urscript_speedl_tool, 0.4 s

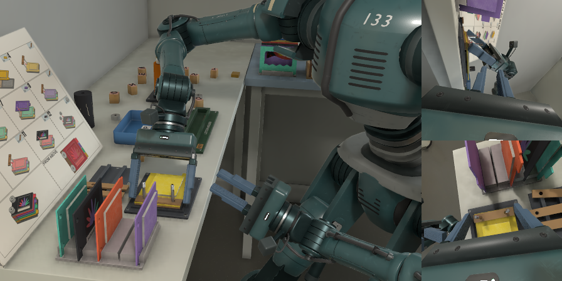R -88 485 810, -10 82 -56, -99 -1 15, 94. L 27 460 816, -86 -35 36, 37 -93 -2, 23. Base. Camera 517, 1 42 91, 100 -2 0

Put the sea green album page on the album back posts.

speedl(in_tool([0.007, 0.000, -0.009, 0.01, 0.00, 0.00]), a=5) # right
rq_move(24) # right
speedl(in_tool([0.000, 0.000, 0.000, 0.00, 0.00, 0.00]), a=5) # left
rq_move(201) # left
set_base([0.000, 0.000, 0.000])
